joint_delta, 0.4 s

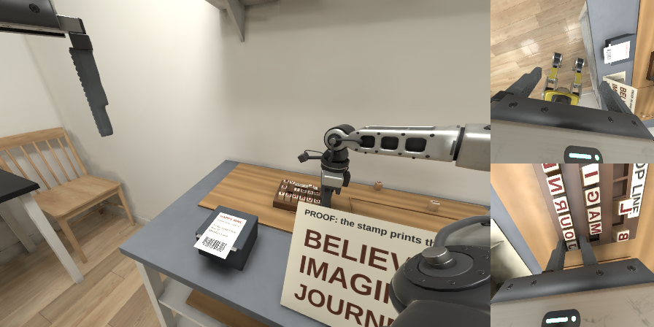R joints 39 106 -47 105 -80 80 -27, 301 -518 53, 0 0 -100, 49 -87 0, 28. L joints 128 10 -76 77 -55 115 -100, 342 5 356, 0 0 -100, 0 -100 0, 110. Torso joints 311. Base. Camera 112 -57 396, 71 -56 -43, -62 -78 0

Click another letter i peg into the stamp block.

R521500509498503530500500 L501500500500500500500500 B500500500
